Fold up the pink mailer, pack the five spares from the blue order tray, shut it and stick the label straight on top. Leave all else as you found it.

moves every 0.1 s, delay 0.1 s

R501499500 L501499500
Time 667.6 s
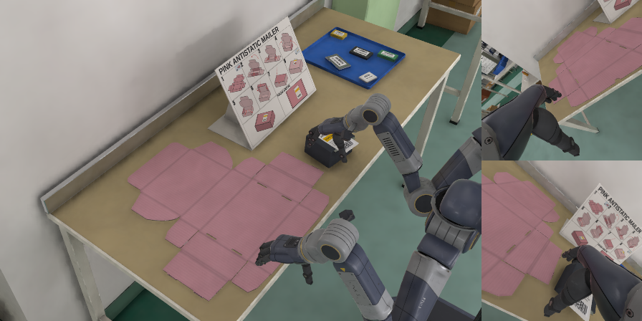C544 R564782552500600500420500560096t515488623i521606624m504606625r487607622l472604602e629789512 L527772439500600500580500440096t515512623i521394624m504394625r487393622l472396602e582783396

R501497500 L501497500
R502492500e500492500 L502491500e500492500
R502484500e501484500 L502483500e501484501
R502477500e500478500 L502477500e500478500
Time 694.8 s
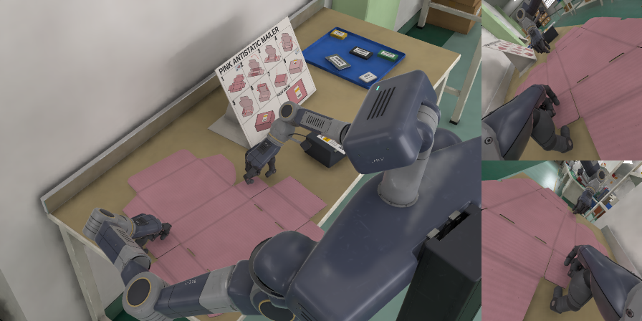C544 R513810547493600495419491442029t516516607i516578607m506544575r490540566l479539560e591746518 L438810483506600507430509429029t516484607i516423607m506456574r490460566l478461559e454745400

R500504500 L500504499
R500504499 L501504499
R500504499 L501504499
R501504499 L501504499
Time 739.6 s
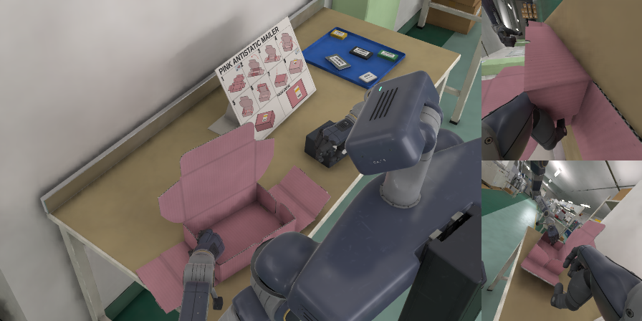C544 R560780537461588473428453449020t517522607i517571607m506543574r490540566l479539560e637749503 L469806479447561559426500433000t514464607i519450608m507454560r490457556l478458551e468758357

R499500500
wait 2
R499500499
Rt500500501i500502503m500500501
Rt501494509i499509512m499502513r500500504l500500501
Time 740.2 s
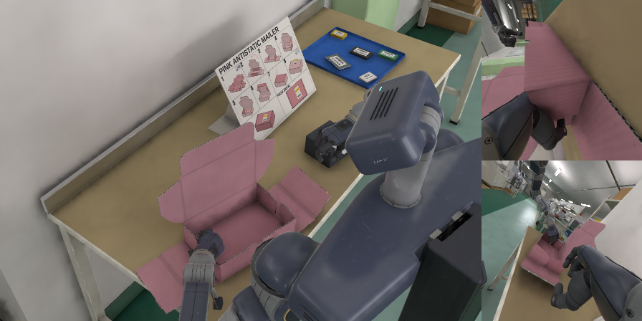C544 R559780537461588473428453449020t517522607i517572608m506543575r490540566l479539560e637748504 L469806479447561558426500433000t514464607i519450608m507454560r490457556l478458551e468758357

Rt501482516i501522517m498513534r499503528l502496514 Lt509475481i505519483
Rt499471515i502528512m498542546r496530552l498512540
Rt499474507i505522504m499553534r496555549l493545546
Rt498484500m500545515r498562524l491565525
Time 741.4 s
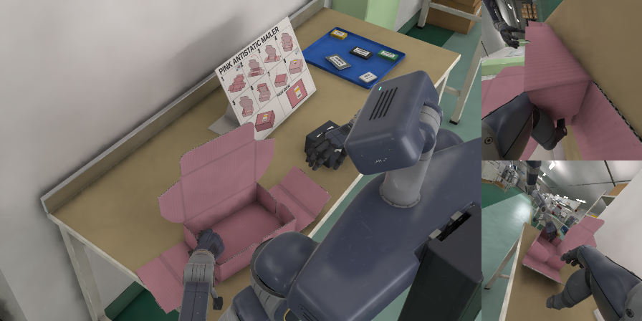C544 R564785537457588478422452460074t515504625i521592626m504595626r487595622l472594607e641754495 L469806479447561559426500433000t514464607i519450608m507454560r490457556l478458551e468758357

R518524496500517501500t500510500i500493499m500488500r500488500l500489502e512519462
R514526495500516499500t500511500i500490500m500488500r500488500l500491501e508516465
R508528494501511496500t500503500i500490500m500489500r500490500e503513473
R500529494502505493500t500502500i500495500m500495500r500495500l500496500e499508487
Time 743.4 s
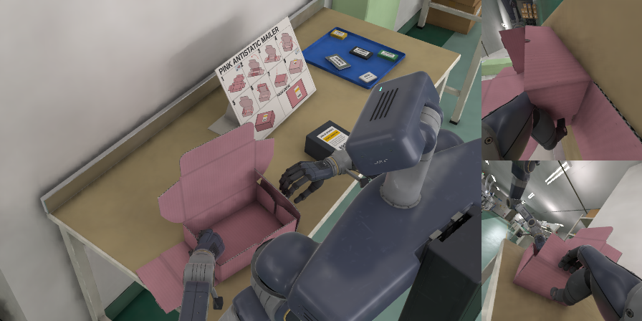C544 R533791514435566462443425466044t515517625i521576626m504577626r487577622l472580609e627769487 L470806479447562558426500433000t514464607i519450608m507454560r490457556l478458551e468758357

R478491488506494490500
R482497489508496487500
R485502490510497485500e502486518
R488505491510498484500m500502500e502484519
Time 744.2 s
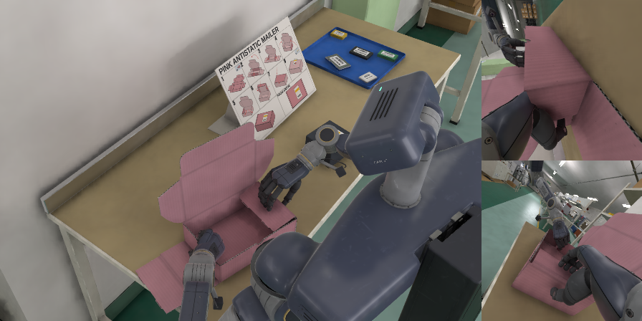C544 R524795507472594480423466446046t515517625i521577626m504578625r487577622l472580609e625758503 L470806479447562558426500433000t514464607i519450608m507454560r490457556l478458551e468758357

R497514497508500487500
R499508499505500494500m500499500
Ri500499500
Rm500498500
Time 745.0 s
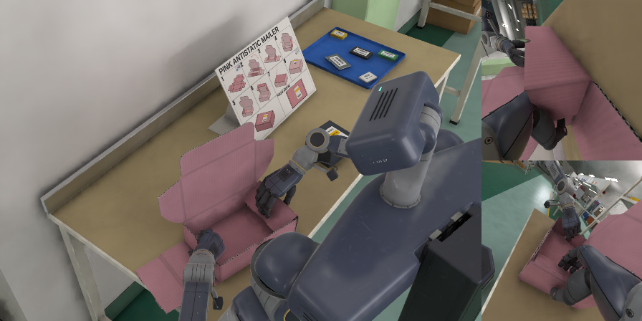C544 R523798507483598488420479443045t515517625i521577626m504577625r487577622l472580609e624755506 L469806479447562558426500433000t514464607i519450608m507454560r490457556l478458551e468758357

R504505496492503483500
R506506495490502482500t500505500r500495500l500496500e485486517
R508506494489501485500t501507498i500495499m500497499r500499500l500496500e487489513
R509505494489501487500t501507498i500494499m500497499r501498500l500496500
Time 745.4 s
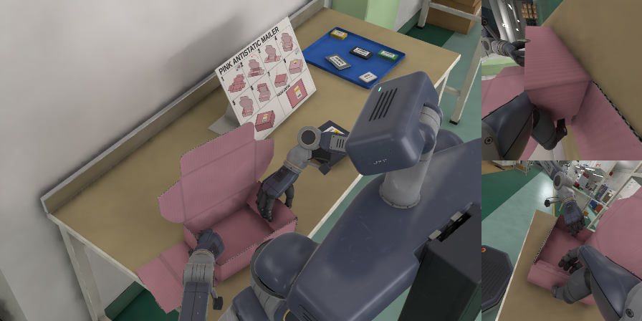C544 R527801505506597475415492448038t515523624i521575625m504576625r487575622l472575609e618750513 L469806479447562559426500433000t514464607i519450608m507454560r490457556l478458551e468758357

R509505495490501488500t500505499m500497500l500497500
R509505495490501488500m500498500l501500500
R509505495490502489500t500503500i500498500m500498500
R506504497494501493500t500504500i500497500m500497500r500498499
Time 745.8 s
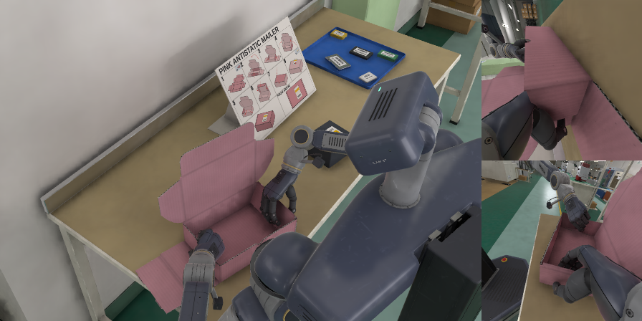C544 R531802502522589460413499451027t516529623i521570625m504573625r488576622l473576609e613749514 L469806479447562559426500433000t514464607i519450608m507454560r490457556l478458551e468758357

Rt500506499i500496500l500499500
R503503499t500506499i500495500m500496500l500499500
Rt500507498i500495499m500495499r500498500
Rt501507498i500494499m500494499l500499500
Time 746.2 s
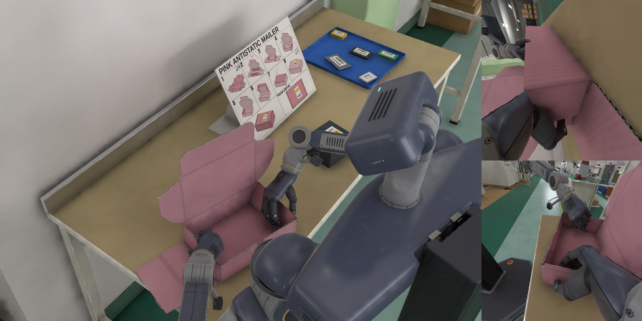C544 R531802502523589459413500450021t515533623i521567625m504572625r488576622l472576609e613749515 L469806479447562559426500433000t514464607i519450608m507454560r490457556l478458551e468758357

Rt501508498m500494499
Rt501509498i500494499r500497499
Rt501510497i500493498m501493498
Rt501512496i500492498l500499500
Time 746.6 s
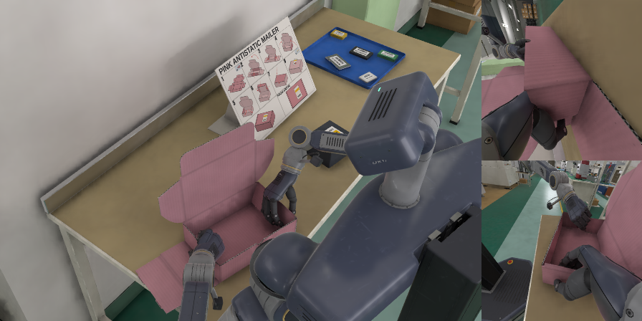C544 R531802502523589460413500450019t515534623i521566625m504571625r487575621l472576609e613749515 L469806479447562559426500433000t514464607i519450608m507454560r490457556l478458551e468758357

Rt501513496m500492498
Ri499491498l501498500
Rt502514495
Rt502516494i499490497m501492498r500497500
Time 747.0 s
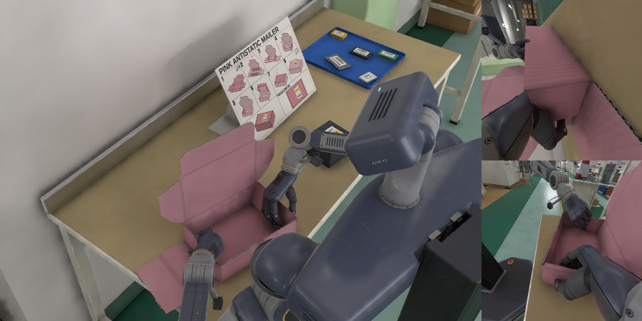C544 R531802502523589460413500450018t515534623i521565625m503570625r488574621l473575609e613749515 L469806479447562559426500433000t514464607i519450608m507454560r490457556l478458551e468758357

Rt502517494i500489497
R502502500
Rt502519493i500488497m500491498r500497500l500499500
Rt502520492i500488496m500491497
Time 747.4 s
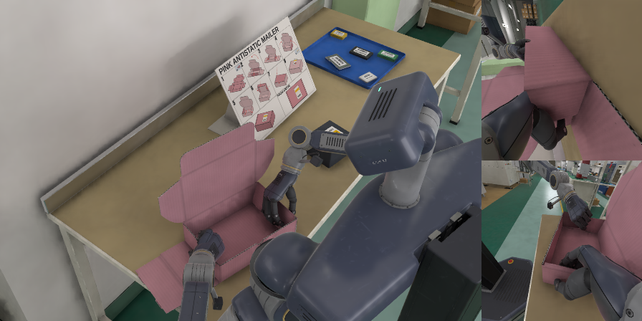C544 R531802502523589460413500450017t516535623i521565625m504569626r487573621l473574609e613749515 L469806479447562559426500433000t514464607i519450608m507454560r490457556l478458551e468758357

Rt502521492i499487496m500490497r500496499
Rt503522491i499486496l500499500
R502503500t503523490i499486495
R502508500t503525490i500485495m501489497l500499500
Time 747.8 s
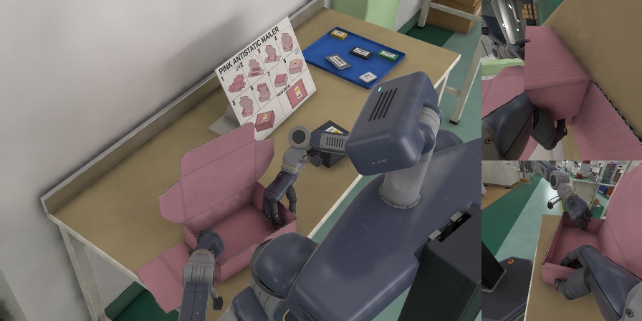C544 R531802502523589460414500450015t516536623i520564625m504568625r487572621l472574609e613749515 L469806479447562559426500433000t514464607i519450608m507454560r490457556l478458551e468758357

R502514500t503525489i500484494m501489496l500498500
R502520500t503527488r500497500
R502523499t502527487r500497500l501498500
R502518499t502528487i499487495r500497500l501498500
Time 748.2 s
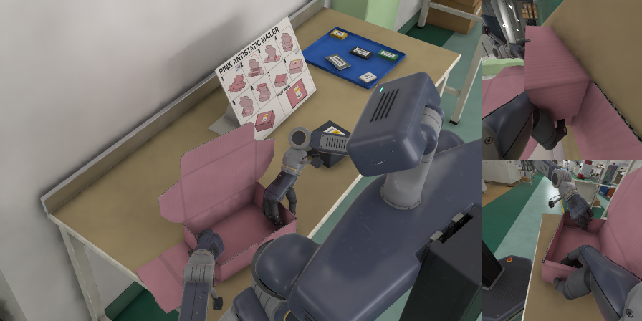C544 R531804502522590464415500448008t518536622i521558623m505561623r487568621l471571609e612749514 L469806479447562559426500433000t514464607i519450608m507454560r490457556l478458551e468758358

R503511499t501529486i499488495r500497500e501503498
R502507499t501529486i499488495m500495498r500497500l501498500
R501504499t502530485i499487495r500497500
R501502499m500494498r501497500l501498500
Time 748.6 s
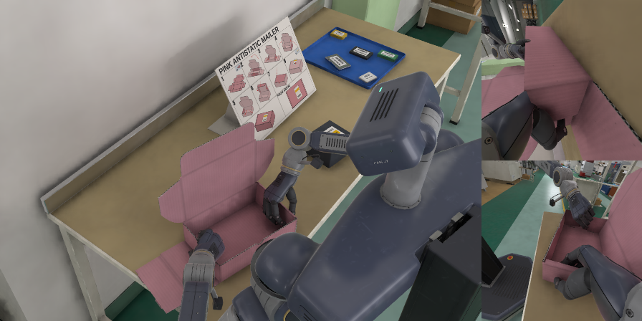C544 R531803502524590463415501448008t517537622i520559624m505562624r487565621l471569609e612748515 L470806479447562559426500433000t514464607i519450608m507454560r490457556l478458551e468758357

R501500499t503531484i500486494r501497499l501498500
R501499499i500485493m500493497r500496499l501498500
R500497499t504533483i500482493m500491497l502498499
R500495500t504533482m500490496l501497499
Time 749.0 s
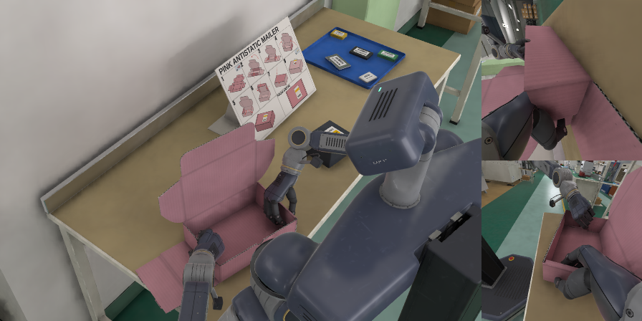C544 R532803501525589462415502448007t516538622i520559624m504561624r487564621l472566609e612748515 L469806479447562559426500433000t514464607i519450608m507454560r490457556l478458551e468758357

R500494501t505534482
Rl501499500
hold
Rl501499500
R500498501
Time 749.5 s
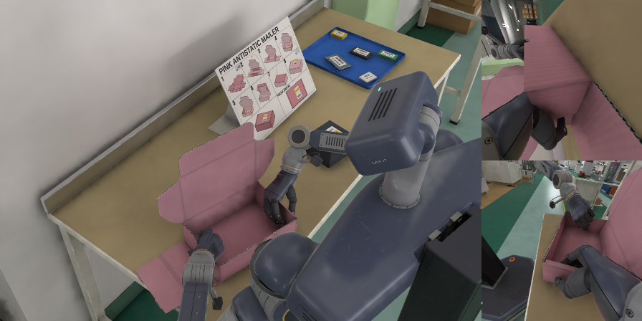C544 R532802501525589462415502448006t516538623i520559624m504561624r487563621l472565609e612748515 L469806479448562559426500433000t514464607i519450608m507454560r490457556l478458551e468758357

hold
hold
hold
R500503501
R500508501
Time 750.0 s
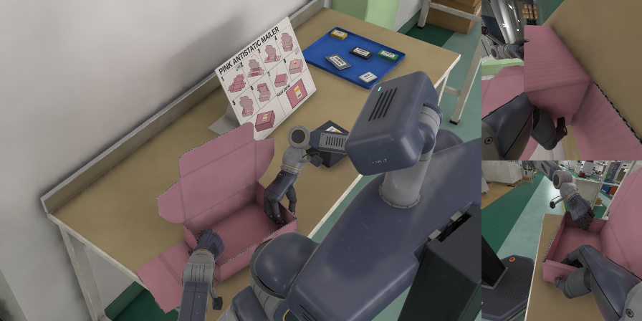C544 R532802501525589462415502448006t516538623i520558624m504561624r487563621l472565609e612748515 L469806479448562559426500433000t514464607i519450608m507454560r490457556l478458551e468758357

R500510501
R500512501
R500516501
R500521501
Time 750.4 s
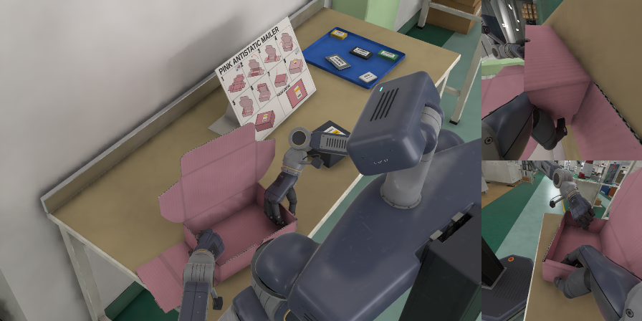C544 R532803501523590463415500448005t518538623i521557624m504559624r487562620l472564609e612749514 L469806479447562559426500433000t514464607i519450608m507454560r490457556l478458551e468757358

R501525501t502534481m500494497r500498500l501499500e498509496
R501528501e498510495
Rr500498500e497511494
R498502503500500500500t501534481r500498500 L498502503
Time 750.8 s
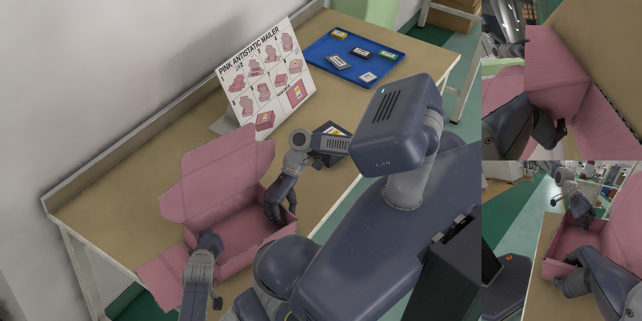C544 R531805502522591465415500447004t520537623i521555623m504557622r487560620l472563609e612749515 L469806478447562559426500433000t514464607i519450608m507454561r490457556l478458551e467758358

Rr501498500
Rt502532482r501496499
hold
hold
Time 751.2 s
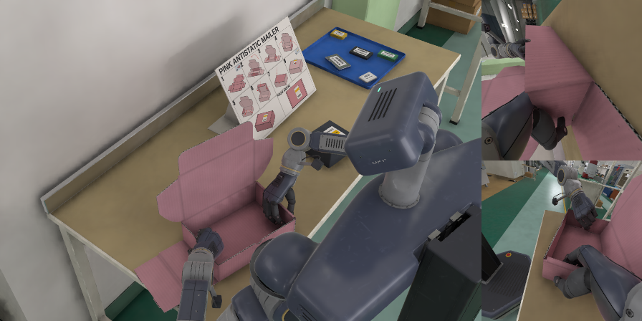C544 R531804503522592467416500445004t519539622i521557624m504559623r488560621l473563609e612749515 L469805480447562558426500433000t514464607i519450608m507454561r490457556l478458551e467758358

hold
R500507498497503498500
R500511498496504498500t502528486i500487494m501495498r500497499
R501515498495505497500t500525488i500490496m501497499
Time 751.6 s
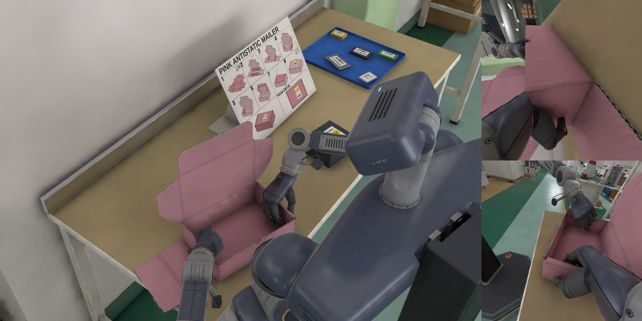C544 R530804503522591466416500446004t519538622i521556623m504558623r488559621l473563609e612749515 L469805479447561558426500433000t514464607i519450608m507454561r490457556l478458551e467758358

R501518498494505496500t500523490i499492497r500498500
R502522497493506495500t500522491i499493498m500499500
R502525497492507495500t499521492i499494498 L501503499
R503525498t499521492i500496498
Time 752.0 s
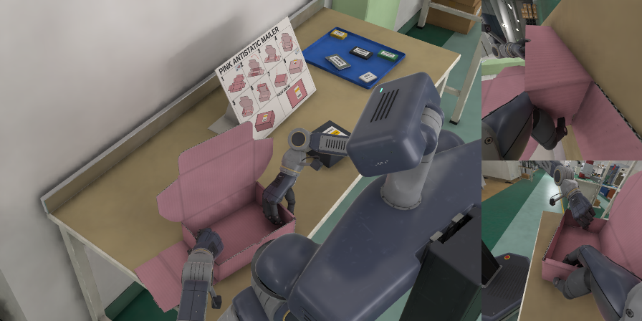C544 R530805502521591465414500449005t518535623i521554623m504557623r488558621l472563609e612750514 L469805479447561559426500433000t514464607i519450608m507454561r490457556l478458551e467758358

R504522499491505495500t499522492r500499500
R504517499t499521492i500498499m500501500e495505498
R504512499
R504507499r500499500
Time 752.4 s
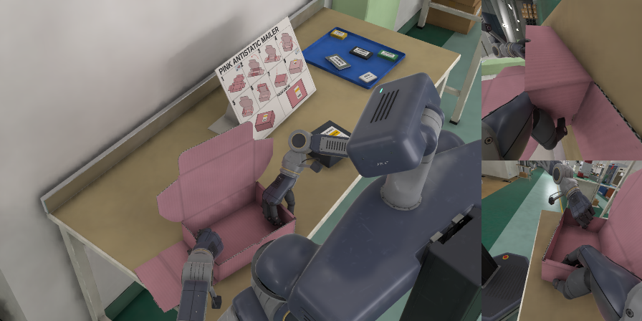C544 R530805502521591465414500449006t518534624i521554622m504557623r488558621l472563609e612749515 L469805479447562559426500433000t514463607i519450608m507454561r490457556l478458551e467758358

R503503499
R503503499r500498499
hold
R502504500
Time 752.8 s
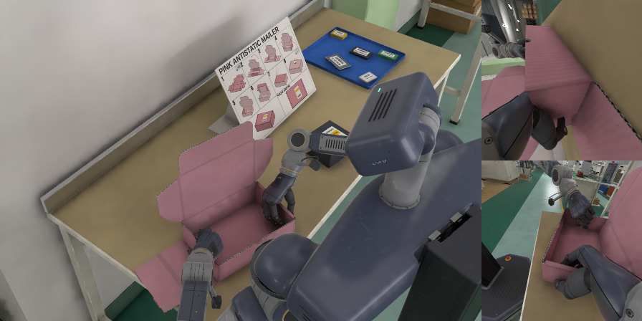C544 R530805502523590463414501449007t515534624i521554623m504558623r488558621l472563609e612749515 L469805479447562559426500433000t514464607i519450608m507454561r490457556l478458551e467758358

hold
Rt504524490i500496498m500499500 Lt507480487i504515487m500501501
Rt506532485i500491496m500497499r500497499 L501501498t502493496i501506496m500500501
Rt506534484m500496499 L501500499t500501500i500499500
Rt506535483i499490496m500496499 L501498499t500502500i500498501
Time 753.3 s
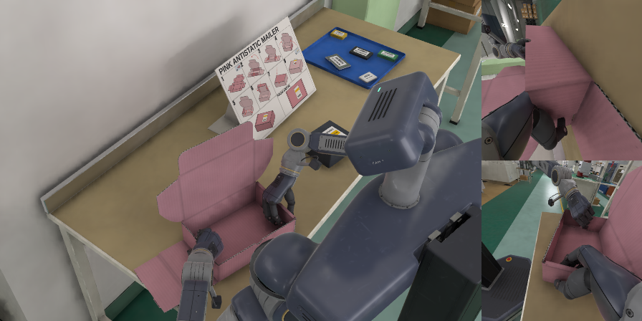C544 R530804502523590462414501449005t515535624i521553622m504556622r487557621l472563609e612749515 L469805479447562558426500433000t514465608i519450609m507454561r490457556l478458551e467758358

L501497499t501503500i500497501
Ri499489496 L501496499t500504499i499496500
Rm500496498r501496499 L501494500t501511499i498486499m500501505r500502504l501502502
Rt507534483i500488495 L501486499t501519498i497480498r500501503l500501503
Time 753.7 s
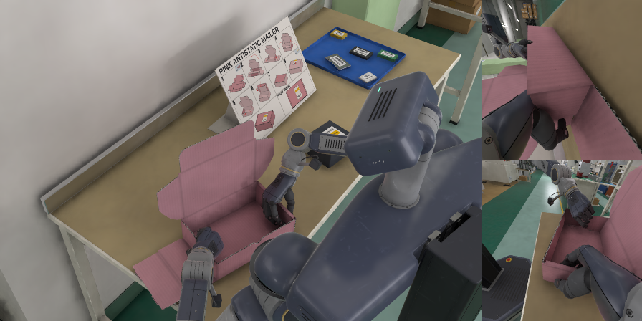C544 R530804502522590462413500450004t515536624i521554623m504556623r487558621l472563609e612749515 L469803479447562558426500433007t514471607i518443609m507455563r490457557l478459552e467757358

L501477499t501521502i498479499m499502508r500502506l501502505
L502473499t500510502m499501507l500500504
Rm500495498r500495498 L501473497499500499500t500501500r500500504l500500502
L493476492496501495500t501496499m500500503r500500502l500500502
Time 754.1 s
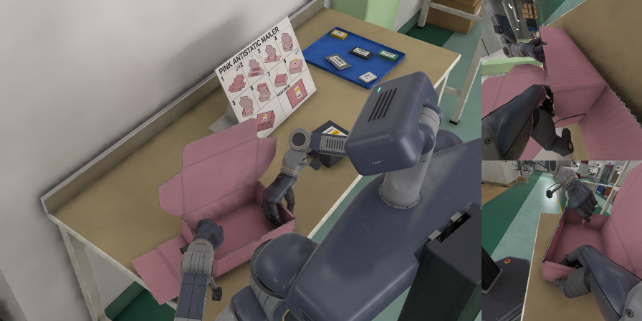C544 R530804502521590461413499451004t515536624i522554623m504557623r488558622l472563609e613749514 L469791477449564557426501433032t516486608i516422608m506456572r490459563l478460557e465754356

L485480487492501491500m500500502r500500502e467450499
L481490484489501489500t500498499r500500502l500500502e469444500
L478499482488501488500r500500502e481458500
L476503482487501487500r500501501l501500501e493480498
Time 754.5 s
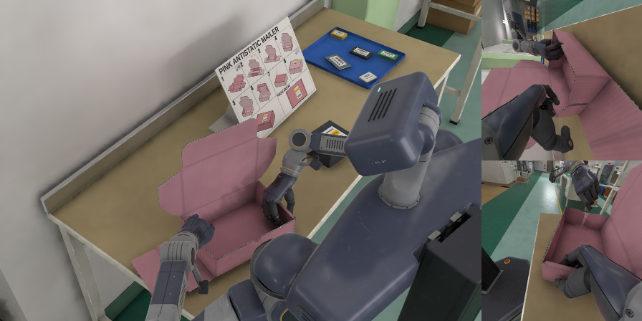C544 R530804502521589461413499451004t515536624i522554623m504557623r487558621l472563609e613749514 L460789469461580546425502434029t516483607i516422608m506456574r490459565l478460559e453733355

L473506479485501484500r500501501e498494500
L468509475482502480500l501501501e497498505
Rt508533483i498487494 L467514474481502479500e494499514
L470521477482502481500e492501523
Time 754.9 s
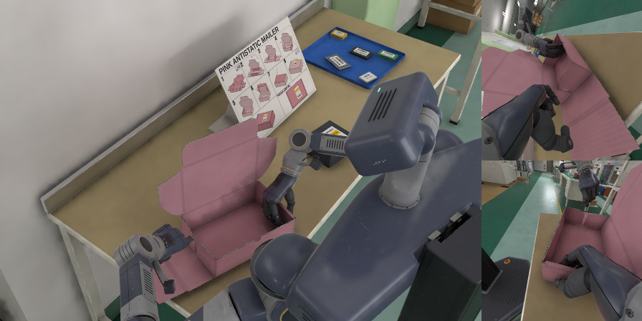C544 R530804502521589461413499451004t515536624i522554623m504557623r487558621l472563609e613749514 L447794458488596525424507435029t516483607i516422608m506456574r490460566l479461560e452731357

L477526483485501485500
L485529489488500489500
L490531492490500492500
L492530494492500494500
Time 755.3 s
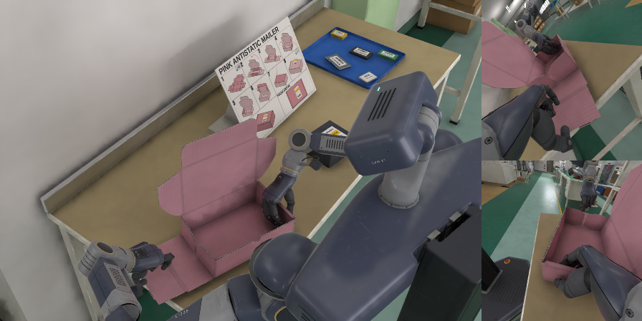C544 R530804502521590461413499451004t515536624i522554623m504557623r487558621l472563609e613749514 L442806452504599510425509434029t516483607i516422608m506456574r490460566l479461560e450735367

L496521497495500497500e499506516
hold
L501501500
hold
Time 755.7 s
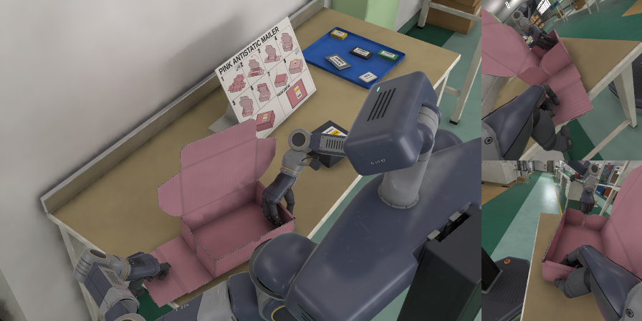C544 R530804502521590461413499451004t515536624i522554623m504557623r487558621l472563609e613749514 L440811451507600506425509434029t516483607i516422608m506456574r490460566l479461560e450737371

hold
L501500500500500500500
R503504500496502496500 L499499502
R502504499498502494500 L495499507500502500500
R501504499498502493500 L492499510500504500500
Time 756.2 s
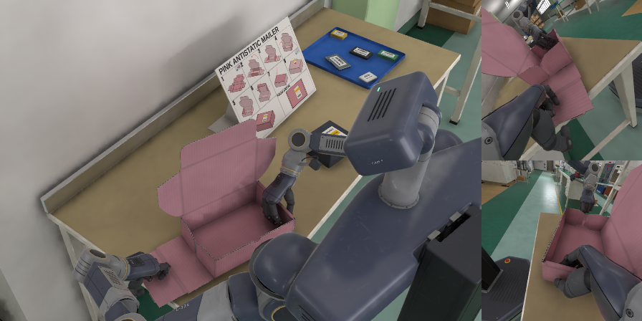C544 R530804501524590462413503452004t515536624i522554623m504557623r487558621l472563609e612749515 L439811453507600506424509436029t516483607i516422608m506456574r490460566l479461560e449737373

L496500507
L500500502
Rt508533483i498486493
hold
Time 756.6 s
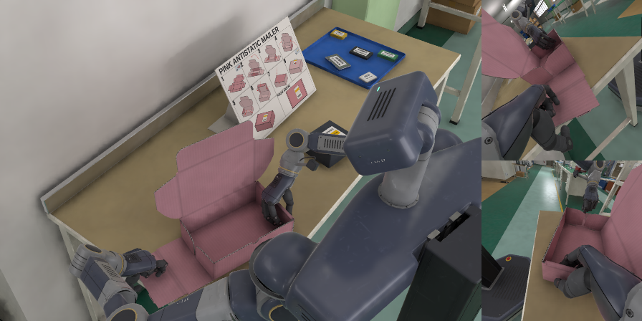C544 R529804501525589463412504452004t515536624i521554623m504557623r487558621l472563609e612748515 L438811454507600505423509437029t516483607i516422608m506456574r490460566l479461560e449737376

hold
R503504500
L501500502
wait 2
R503504500497501497500
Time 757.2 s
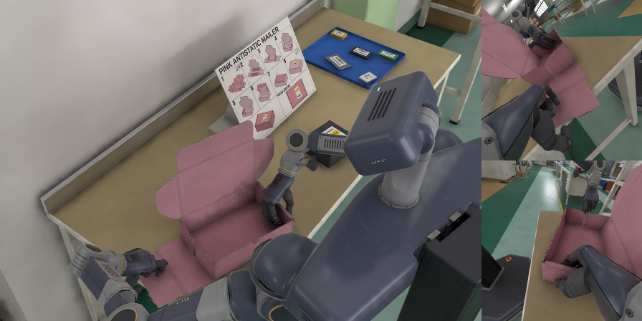C544 R529804501525589463412504452004t515536624i520554623m504557623r487558621l472563609e612748515 L438812454507600505423509437029t516483607i516422608m506456574r490460566l479461560e449737377

hold
hold
L501503501
L501507503500501500500
L505507505
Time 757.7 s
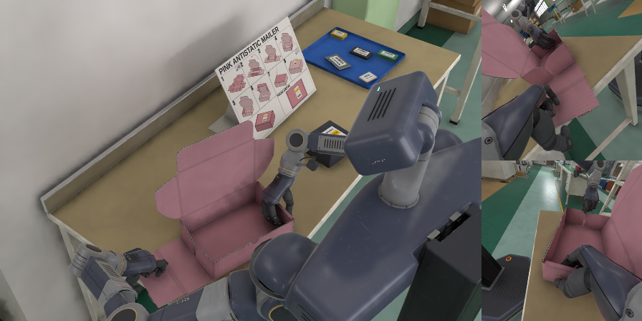C544 R529804501525590463412504452004t515536624i520554623m504557623r487558621l472563609e612748515 L438813455507600505423509437029t516483607i516422608m506456574r490460566l479461560e449738378

L510503507
Rt510533483i500487494m501494498r501496499 L510498506i499499501
L505495503
L503492502e497493500
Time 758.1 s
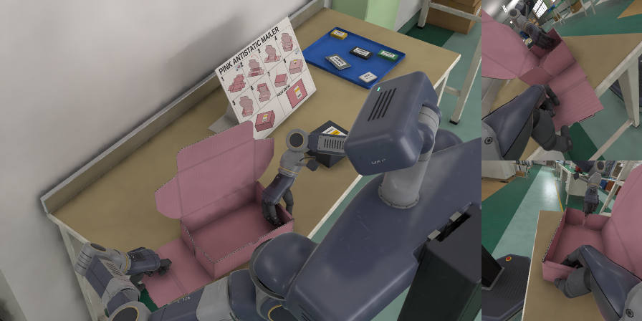C544 R529804501525590463412504452004t516536624i520554623m504556623r488558622l472563609e612748515 L440813457507600505423509437030t516484607i516423608m506456574r490460566l479461560e449739378

L503489502
L505485502
R503504499496501497500 L507479504
L510477506
